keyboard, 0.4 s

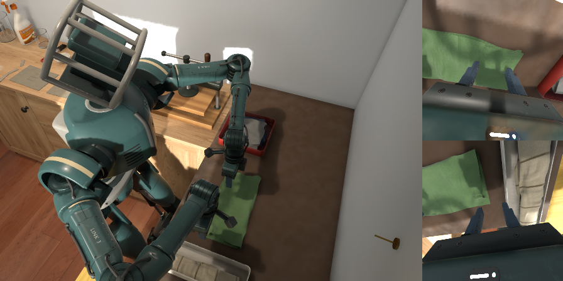R -12 921 449, 0 100 1, -33 1 -94, 42. L 81 952 665, 1 100 1, 34 -2 94, 58. Base. Camera 1017, 0 75 66, 100 -1 0

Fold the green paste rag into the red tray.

R> a3 r19 s59 z6 L> d4 f6 s54 z9
